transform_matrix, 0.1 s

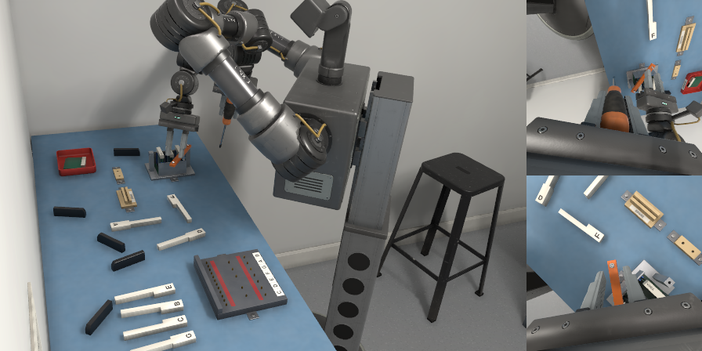R 476 -10 105, -1 39 -92, 100 3 0, 30. L 316 -13 269, 21 -23 -95, 96 22 16, 29. Base. Camera -78 1337 892, 17 -85 -50, -96 -25 9
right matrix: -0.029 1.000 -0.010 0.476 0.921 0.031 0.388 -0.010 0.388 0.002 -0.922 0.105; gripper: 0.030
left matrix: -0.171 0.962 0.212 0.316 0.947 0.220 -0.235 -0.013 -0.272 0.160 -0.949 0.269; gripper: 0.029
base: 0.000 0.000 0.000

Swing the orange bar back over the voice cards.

right matrix: 0.009 1.000 0.001 0.474 0.920 -0.009 0.391 -0.006 0.391 -0.003 -0.920 0.088
left matrix: -0.171 0.962 0.212 0.317 0.947 0.220 -0.235 -0.013 -0.272 0.161 -0.949 0.269; gripper: 0.000
